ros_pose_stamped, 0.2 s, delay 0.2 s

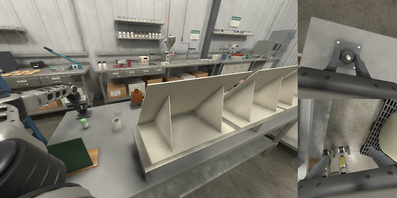R 400 -266 305, 0 0 -100, 0 -100 0, 110. L 291 790 49, 21 35 -91, 86 -52 0, 39. Base. Camera 112 56 446, 70 54 -47, 61 -79 0
right_pose: {position: {x: 0.4003, y: -0.2655, z: 0.3053}, orientation: {x: -1.000, y: -0.002, z: 0.000, w: 0.001}}
right_gripper: {position: 0.1100}
left_pose: {position: {x: 0.2914, y: 0.7905, z: 0.0495}, orientation: {x: -0.852, y: -0.480, z: -0.181, w: 0.103}}
left_gripper: {position: 0.0388}
base: {forward: 0.0000, left: 0.0000, turn_left: 0.000}

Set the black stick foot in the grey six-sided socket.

right_pose: {position: {x: 0.4004, y: -0.2657, z: 0.3052}, orientation: {x: -1.000, y: -0.002, z: 0.000, w: 0.001}}
left_pose: {position: {x: 0.2916, y: 0.7903, z: 0.0340}, orientation: {x: -0.852, y: -0.481, z: -0.181, w: 0.103}}
left_gripper: {position: 0.0290}
